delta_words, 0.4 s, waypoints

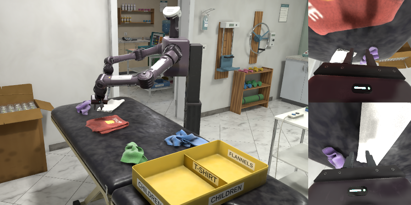R -391 650 2189, -11 94 -33, 99 10 -6, 36. L -388 651 1863, -23 81 53, -96 -9 -28, 35. Base. Camera 1576, 0 31 95, 100 -2 0

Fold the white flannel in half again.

R right 0 L right 0 B500500611
